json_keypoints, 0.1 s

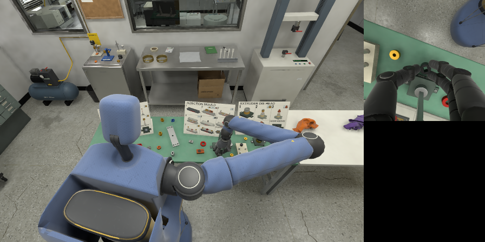R 559 -391 831, 0 0 -100, -48 88 0, 17, tips 0 -20 176, 15 19 178, -15 18 178. Base. Camera -201 -302 2012, 64 19 -74, 25 -97 -3
{"arm": {"points": [558.5, -390.7, 951.4, 567.5, -407.2, 831.4, 549.9, -375.1, 831.3], "thumb": [0.0, -20.5, 176.4], "index": [15.2, 19.4, 177.7], "middle": [-15.2, 18.0, 177.6]}, "base": [0.0, 0.0, 0.000]}

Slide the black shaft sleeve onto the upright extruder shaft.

{"arm": {"points": [559.2, -390.5, 972.7, 564.8, -400.3, 852.7, 553.7, -381.5, 852.7], "thumb": [0.0, -13.4, 174.2], "index": [15.2, 13.7, 175.9], "middle": [-15.2, 13.4, 175.9]}, "base": [0.1, 0.2, 0.000]}
